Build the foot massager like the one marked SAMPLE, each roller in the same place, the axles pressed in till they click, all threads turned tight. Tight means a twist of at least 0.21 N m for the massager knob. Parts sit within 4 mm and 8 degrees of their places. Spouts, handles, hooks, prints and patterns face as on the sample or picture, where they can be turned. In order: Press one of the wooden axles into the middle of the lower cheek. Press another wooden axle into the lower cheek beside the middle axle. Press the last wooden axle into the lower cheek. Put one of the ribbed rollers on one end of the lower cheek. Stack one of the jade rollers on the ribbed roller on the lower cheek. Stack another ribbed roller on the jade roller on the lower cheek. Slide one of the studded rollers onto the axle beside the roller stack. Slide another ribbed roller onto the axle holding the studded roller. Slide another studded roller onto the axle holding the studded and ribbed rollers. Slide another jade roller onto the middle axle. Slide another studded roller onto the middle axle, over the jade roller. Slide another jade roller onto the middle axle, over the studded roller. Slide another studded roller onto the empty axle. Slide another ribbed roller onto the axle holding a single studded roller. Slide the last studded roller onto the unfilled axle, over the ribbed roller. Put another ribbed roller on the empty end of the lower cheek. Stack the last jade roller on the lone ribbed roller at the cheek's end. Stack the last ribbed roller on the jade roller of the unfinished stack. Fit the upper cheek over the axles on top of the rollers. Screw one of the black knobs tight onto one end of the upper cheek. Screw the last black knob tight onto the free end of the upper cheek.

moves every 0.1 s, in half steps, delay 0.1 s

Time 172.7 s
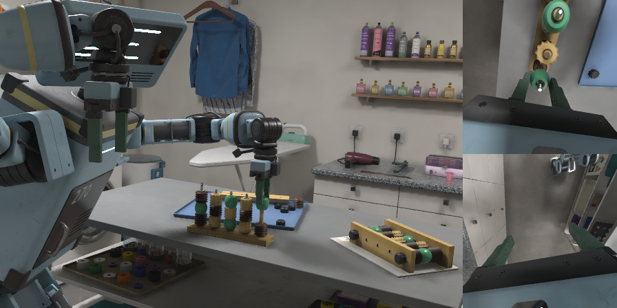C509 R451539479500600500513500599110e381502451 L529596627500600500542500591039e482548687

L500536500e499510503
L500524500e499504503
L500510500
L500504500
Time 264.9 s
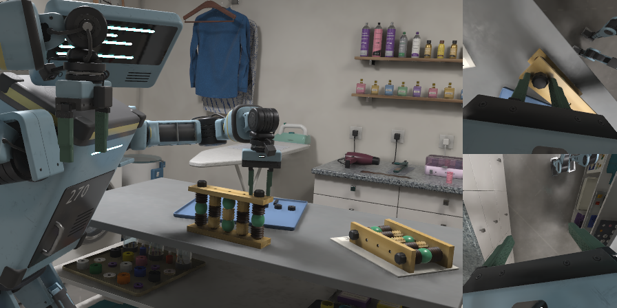C509 R441539476500600500521500598110e369502454 L526587622500600500400500499039e487549686

L500500500500502500476
hold
hold
hold
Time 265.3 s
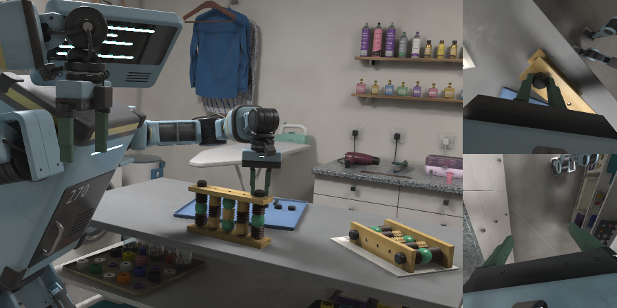C509 R441539476500600500521500598110e369502454 L526587622500600500400500500029e487549686

L500500500500508500500
L500500500500546500500
L500500500500588500500
L500500500499608498500
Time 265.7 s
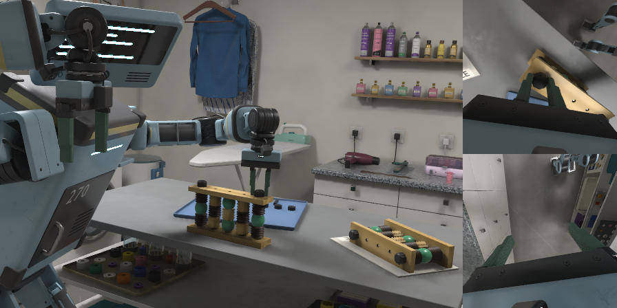C509 R441539476500600500521500598110e369502454 L526587622500600500403500523029e487549685

L500500500499610498500e500496500
L500500500499610498500
L500500500499612498500
L500500500499614498500
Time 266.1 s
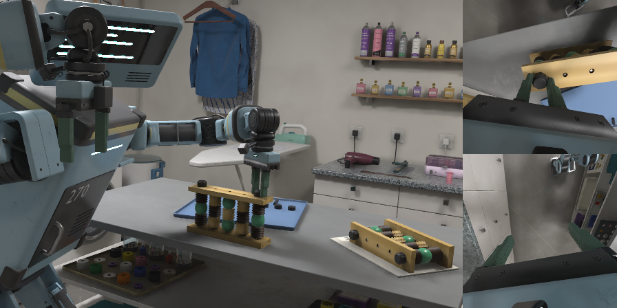C509 R441539476500600500521500598110e369502454 L526587622499600500450499587029e487549685

L500500500499614498500e500498500
L500500500497612499500
L500500500497612499500
L500500500497612499500e499500503
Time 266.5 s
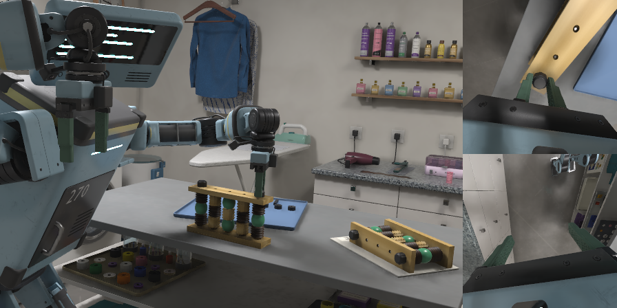C509 R441539476500600500521500598110e369502454 L526587622499600501531499595029e487550685

L500500500497612499500
L500500500497612499500
L500500500497612499500e499500503
L500500500497612499500
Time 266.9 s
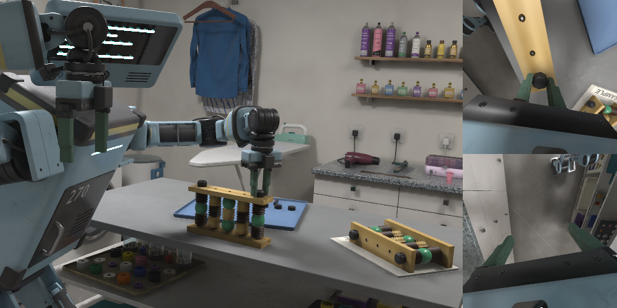C509 R441539476500600500521500598110e369503454 L526587622500600501591500542029e488550685

L500500500498612501500
L500500500498612501500e497500503
L499500498498612501500
L499500498498612501500
